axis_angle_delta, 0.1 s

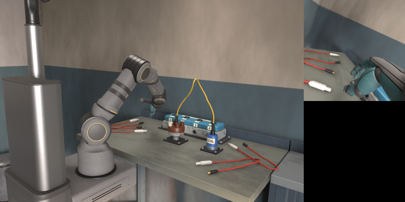R 570 162 114, 10 38 -92, 83 48 29, 28, tips 13 19 105, 17 60 105, 3 59 105. Base. Camera -480 -706 463, 76 62 -19, 64 -77 1

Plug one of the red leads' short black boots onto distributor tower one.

position: 1.6 6.4 -0.8; rotation: -0.71 0.03 0.70 12.9; gripper: 2.8; thumb: 0.0 0.0 0.0; index: 0.0 0.0 0.0; middle: 0.0 0.1 0.0
base: 0.0 0.0 0.0
